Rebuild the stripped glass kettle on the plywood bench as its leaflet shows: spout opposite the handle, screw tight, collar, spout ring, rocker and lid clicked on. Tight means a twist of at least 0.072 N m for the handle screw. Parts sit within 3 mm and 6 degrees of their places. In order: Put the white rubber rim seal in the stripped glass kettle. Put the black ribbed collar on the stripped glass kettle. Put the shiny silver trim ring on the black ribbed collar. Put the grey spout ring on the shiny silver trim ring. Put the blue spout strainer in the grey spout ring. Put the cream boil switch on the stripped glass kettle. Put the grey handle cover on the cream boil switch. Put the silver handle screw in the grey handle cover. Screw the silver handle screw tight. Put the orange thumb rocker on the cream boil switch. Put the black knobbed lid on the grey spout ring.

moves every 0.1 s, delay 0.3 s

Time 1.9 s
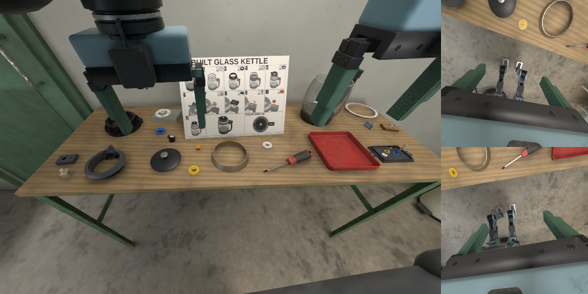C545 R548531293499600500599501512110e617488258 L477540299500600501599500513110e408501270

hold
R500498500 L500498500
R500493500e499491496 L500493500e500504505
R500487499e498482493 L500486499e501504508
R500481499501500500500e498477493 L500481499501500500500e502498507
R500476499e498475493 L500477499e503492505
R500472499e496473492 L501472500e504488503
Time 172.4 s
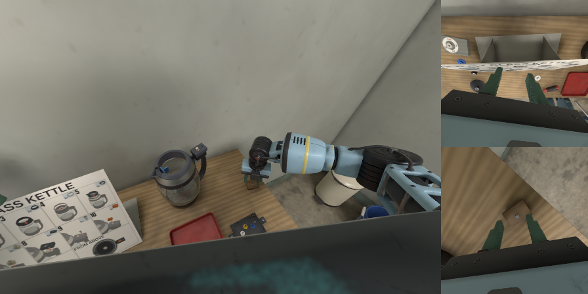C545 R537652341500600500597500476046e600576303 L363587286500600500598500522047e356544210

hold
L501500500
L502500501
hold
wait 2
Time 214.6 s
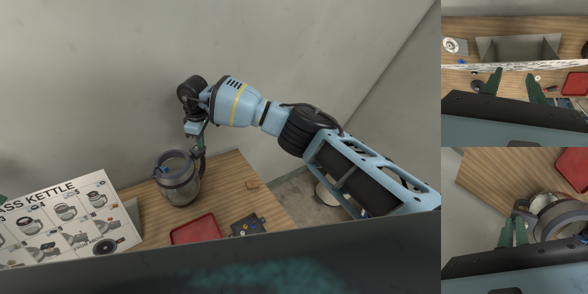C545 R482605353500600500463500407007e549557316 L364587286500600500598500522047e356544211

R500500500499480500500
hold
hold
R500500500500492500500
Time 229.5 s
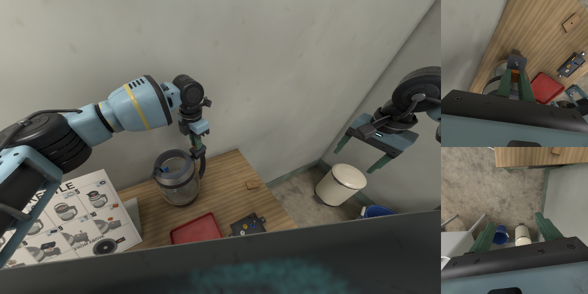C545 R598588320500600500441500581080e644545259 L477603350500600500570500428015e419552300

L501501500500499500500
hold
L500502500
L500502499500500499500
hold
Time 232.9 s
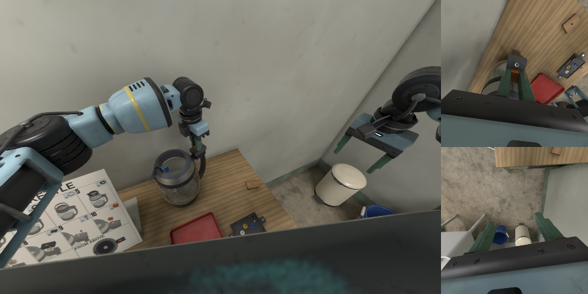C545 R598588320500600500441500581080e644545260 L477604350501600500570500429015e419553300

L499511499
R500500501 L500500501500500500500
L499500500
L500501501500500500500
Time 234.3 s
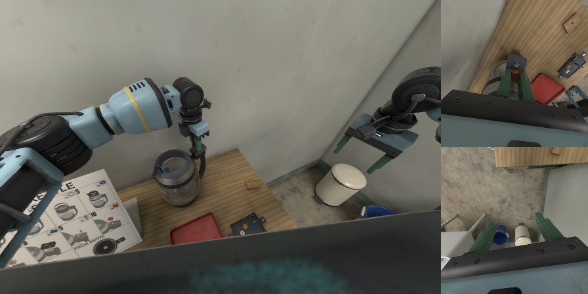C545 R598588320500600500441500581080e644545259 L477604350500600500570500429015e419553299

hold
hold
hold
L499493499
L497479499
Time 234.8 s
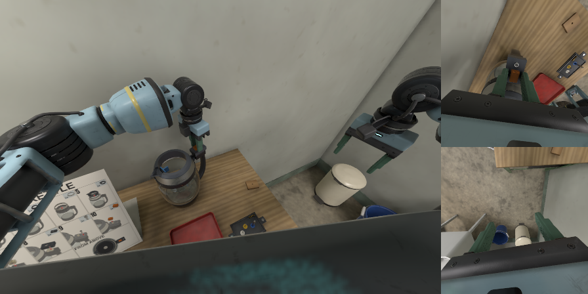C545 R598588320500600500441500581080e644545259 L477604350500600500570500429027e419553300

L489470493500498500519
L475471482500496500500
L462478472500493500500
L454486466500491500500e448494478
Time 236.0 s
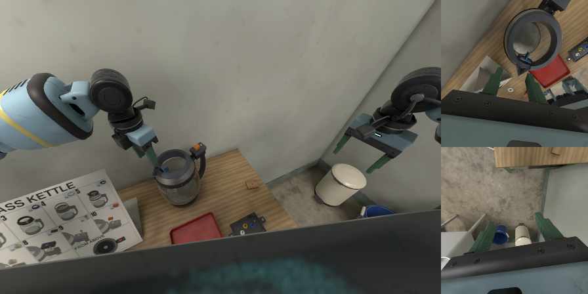C545 R598588320500600500441500581080e643545259 L442591321500600500587500451046e380548278

L454510455499483500500
L455510455500483500500
L455511455500482501500
L456511455499482501500
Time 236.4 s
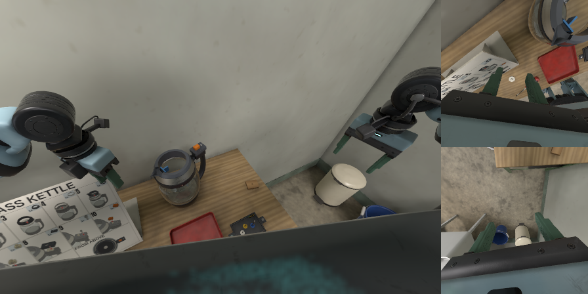C545 R598588320500600500441500581080e644545259 L422594302500600500596500473046e363549254

L457511455499482500500
L457512454500483500500
L457513454500483501500
L458514454499483501500e518488431
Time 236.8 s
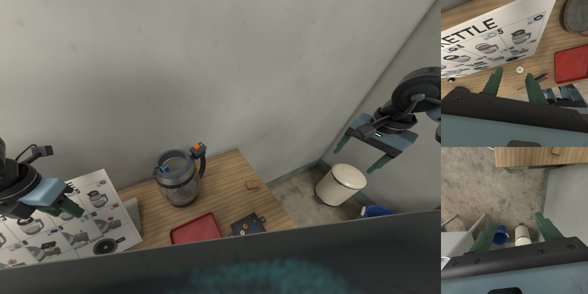C545 R598588320500600500441500581080e644545259 L403599283500600500600500499046e355547223

L459515454499483500500e523490436
L459515454500483500500e528489442
L459516453500484501500e530488450
L460517453500484501500e529491458
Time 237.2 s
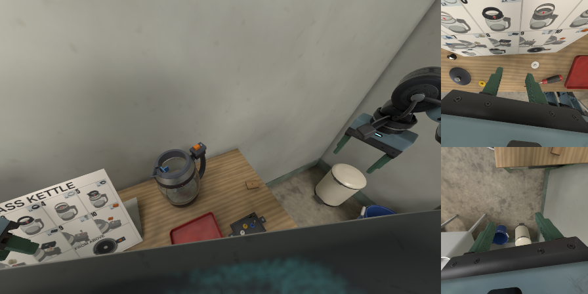C545 R598588320500600500441500581080e644545260 L385604263500600500597500524046e360541191

L461518453500485500500e527493465
L462520453500486500500e524495472
L462522453499487500500e520498479
L463524454500487501500e517502483
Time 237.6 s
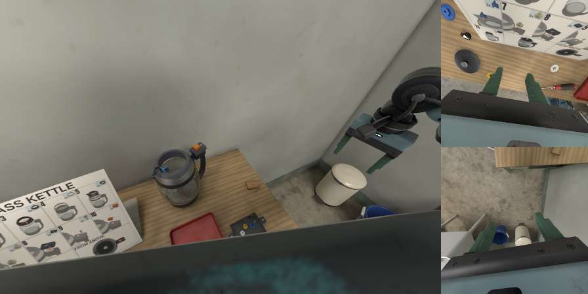C545 R598588320500600500441500581080e643545259 L368611243500600500588500547046e373537168

L465528455500488501500e512505488
L467531456500490501500e507509492
L472535462499492500500e502513497
L478539470499495500500e497517501
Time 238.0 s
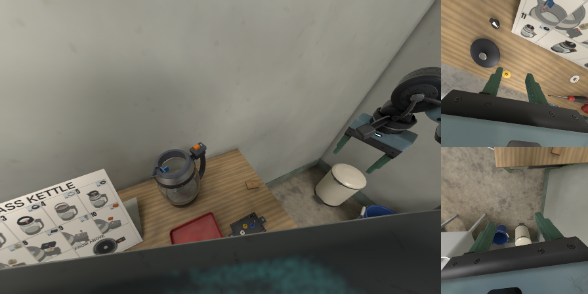C545 R598588320500600500441500581080e643545259 L350623220500600501575499566046e383537157

L486537482500497501500
L493529492
L498518497
L500508500
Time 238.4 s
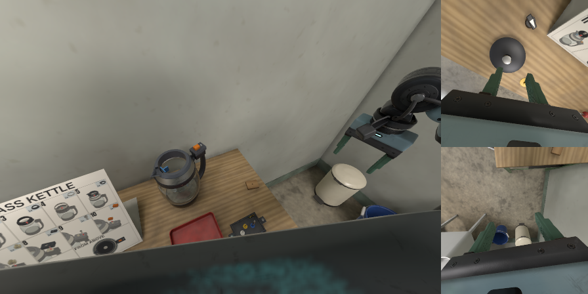C545 R598588320500600500441500581080e644545259 L340636206501600500569500573046e383541157

hold
hold
hold
L498512499500501500500
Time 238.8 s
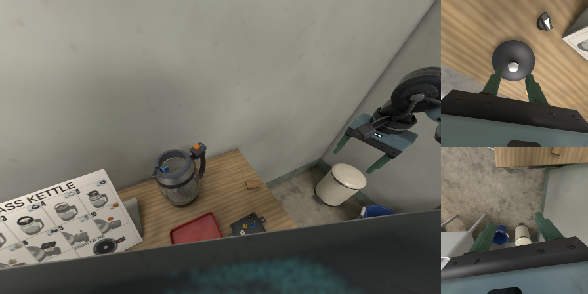C545 R598588320500600500441500581080e644545259 L338645204500600500568500574046e381545158

L496523499
L497525500e493514508
L499519500e495512506
L500510499499500500500e497507503
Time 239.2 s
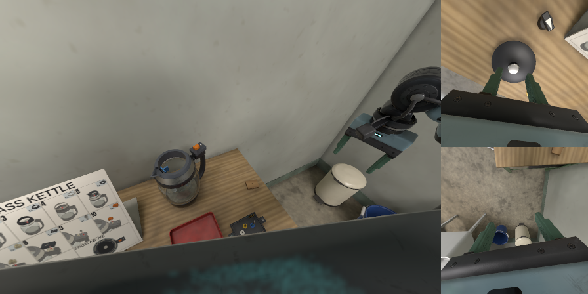C545 R598588320500600500441500581080e643545260 L337650203500600500568500573046e379547160

L500503500
L500500500500500500500
L500500500500500500460
L500500500500500500460
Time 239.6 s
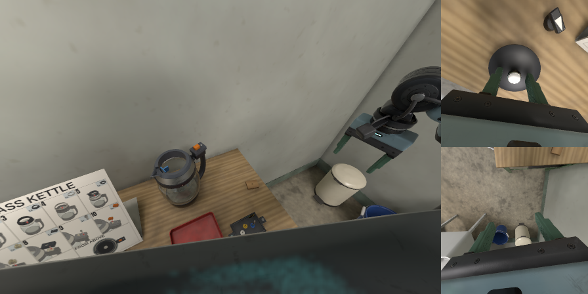C545 R598588321500600500442500581080e643545260 L337656204500600500568500573046e378551162

L500500500500500500460
hold
hold
hold
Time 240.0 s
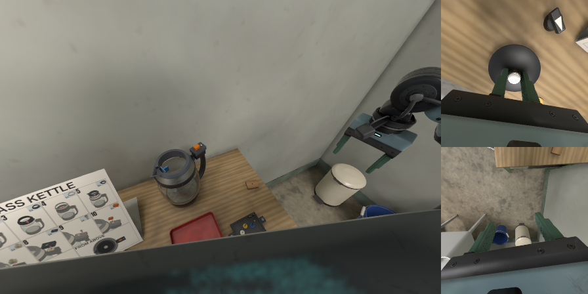C545 R598588321500600500441500581080e643545260 L337656204500600500568500573025e378551162

L501484502500501500500
L503467504500502500500
L508454511500505499500
L514448519500508499500e510477492
L519448527500511500500e508480494
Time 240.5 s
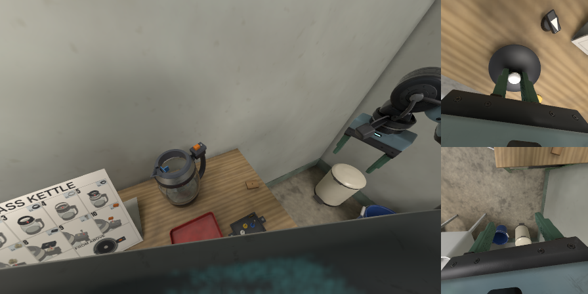C545 R598588321500600500441500581080e644545260 L337651204500600500569501572024e379549161

L523451533500512500500e504482499
L526456538500513499500e499486503
L529460540500515499500e494490507
L531463542500516499500e490493510
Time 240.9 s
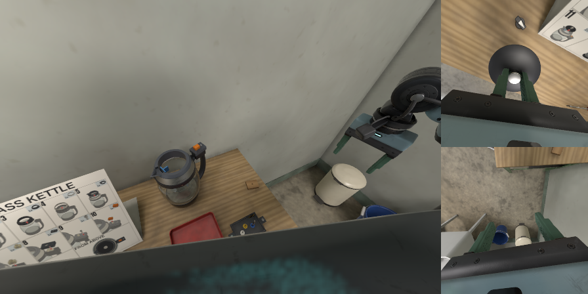C545 R598588320500600500441500581080e643545260 L343629213499600500578501563024e382539158

L533466542500517499500e486496515
L534470543500518499500e482500520
L535471544501518500500e479503525
L537473545500518500500e474505532
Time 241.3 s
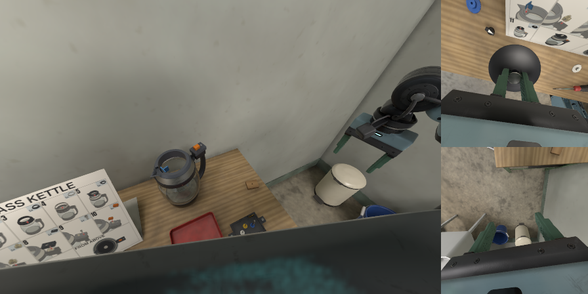C545 R598588320500600500441500581080e643545260 L357610232500600500591500541024e379534162

L538475545500519499500e472508540
L538477545500519499500e471510547
L539479545500519499500e472511555
L540480545501520500500e475514562
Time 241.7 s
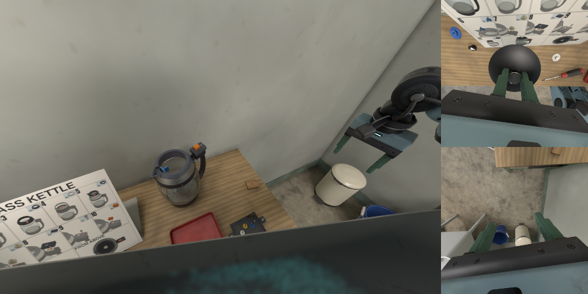C545 R598588320500600500441500581080e643545260 L371600249499600500598501518024e371535171

L541483544500520500500
L542483545501519499500
L543485545500519499500
L544487544500519499500
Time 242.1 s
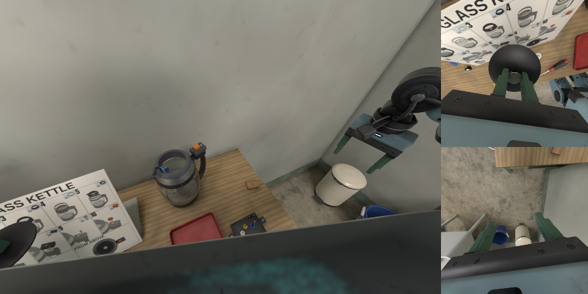C545 R598588320500600500441500581080e644545259 L390589270499600500599501485024e357542201

L545488544500518500500e509509578
L546489543501517500500
L546491543501517500500
L547495542500517499500e529501565
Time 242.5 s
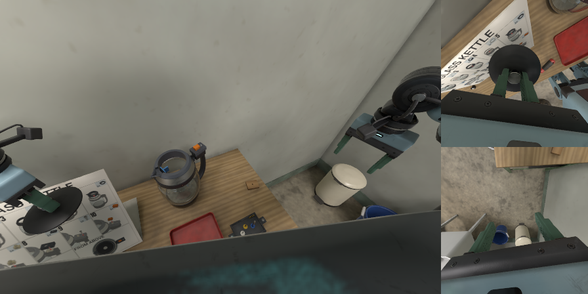C545 R598588320500600500441500581080e644545259 L406584287500600500592500462024e356547227

L548496542500516499500e532491558
L549498541501514500500e535482551
L549500540501513500500e538486547
L549504539501512499500e541495544
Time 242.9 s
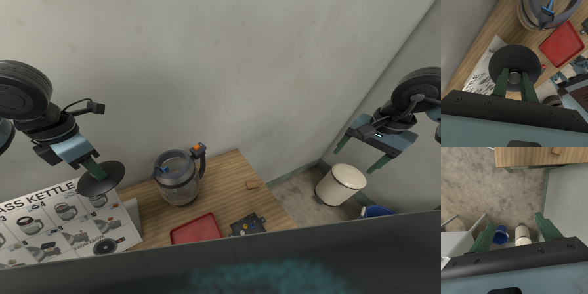C545 R598588320500600500441500581080e644545259 L426581306500600499580499440024e365548258

L548510537500510499500e542502539
L542515531501506500500
L533520523501503500500
L519523512
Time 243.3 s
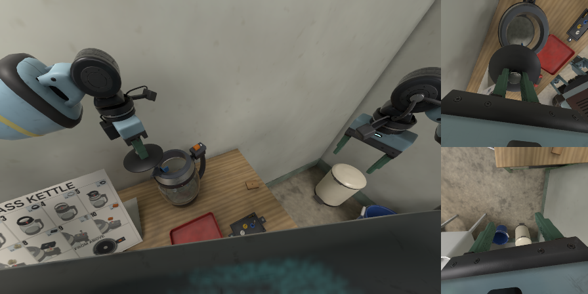C545 R598588320500600500441500581080e643545259 L449582325500600499566499425024e387543284

L506521504
L499512501501500499500
L499505500
hold
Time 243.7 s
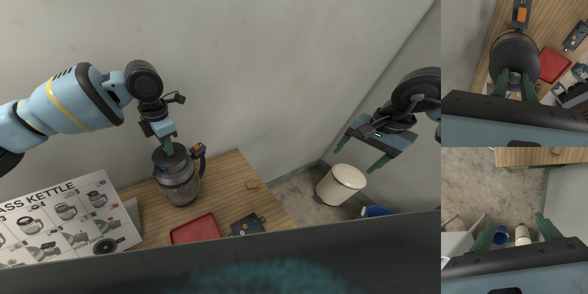C545 R598588320500600500441500581080e643545259 L458590331500600500564500423024e395546290

hold
hold
L500502499500500502500
L500504499501500503500
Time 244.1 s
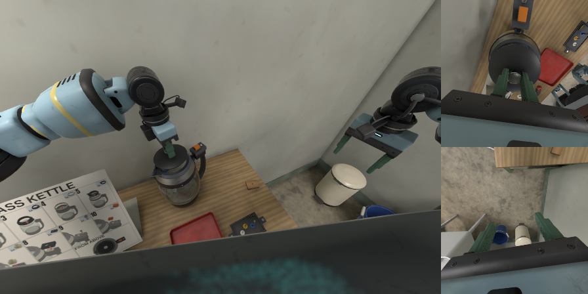C545 R598588320500600500441500581080e643545259 L458592332500600500564500423024e395548290

L501505499
L501505499
L500506500
L500506500
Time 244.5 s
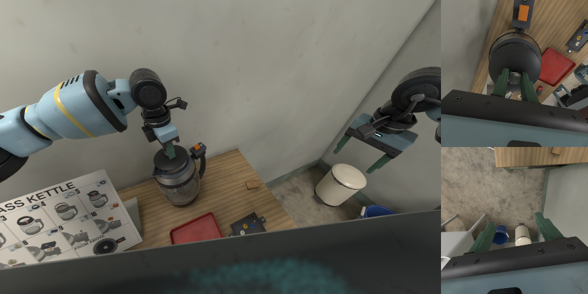C545 R598588320500600500441500581080e644545259 L458593331498600501564502423024e395548290

L500506500
L500505500
L500505500
L500506500
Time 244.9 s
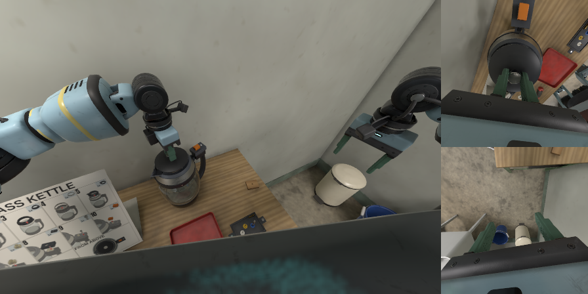C545 R598588320500600500441500581080e644545259 L459595331498600501564502423024e396550290

L500506500
L500506500
L500508500
L500510500
